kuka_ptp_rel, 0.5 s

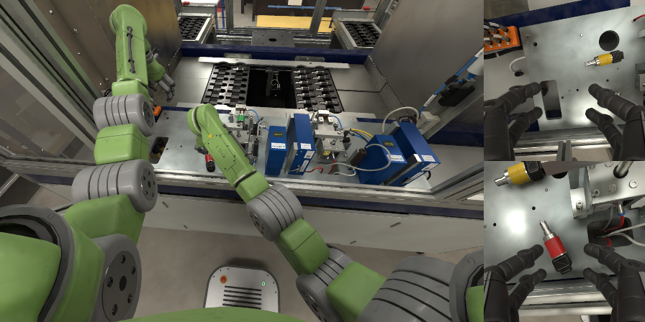R joints -41 18 66 21 138 106 -76, 565 169 118, 32 9 -94, -11 -99 -13, 51, tips 18 -34 147, 18 33 147, -18 33 147, -18 -33 147. L joints 17 72 15 26 46 -129 109, 724 392 262, 16 5 -99, -17 -98 -8, 60, tips 18 38 146, 18 -38 146, -18 -38 146, -18 38 146. Torso joints 785. Camera 108 9 702, 58 5 -82, 9 -100 0

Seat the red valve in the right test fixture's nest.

R: PTP_REL {A1 -2.41, A2 0.91, A3 -4.55, A4 -1.42, A5 2.53, A6 -9.91, A7 -15.07}
R: GRIP(52.1)
L: PTP_REL {A1 0.01, A2 -0.99, A3 1.69, A4 -0.65, A5 -0.05, A6 0.42, A7 -0.27}
L: GRIP(60.6)
